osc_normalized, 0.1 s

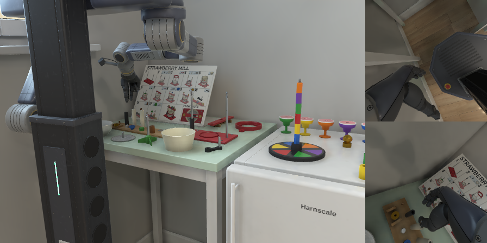R 460 199 984, -1 2 -100, 93 37 0, 33, tips 15 23 124, 23 70 125, 7 71 126, -10 40 66, -21 39 60. L 87 195 578, -67 -6 -74, -74 -6 67, 96, tips 15 12 123, 21 -106 124, 4 -106 125, -13 -107 122, -28 -104 102. Base. Camera -786 -679 1218, 88 43 -23, 43 -90 -3

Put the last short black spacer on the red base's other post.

[-0.007, 0.021, -0.060, -0.012, -0.002, 0.005, 0.30, 0.000, 0.000, 0.000, 0.000, 0.000, 0.000, 0.000, 0.000, 0.000, 0.000, 0.000, 0.000, 0.000, 0.000, 0.000, 0.000, 0.000, 0.000, 0.000, 0.000, 0.000, -1.00, 0.000, 0.000, 0.000, 0.000, 0.000, 0.000, 0.000, 0.000, 0.000, 0.000, 0.000, 0.000, 0.000, 0.000, 0.000, 0.000, 0.000, 0.000]
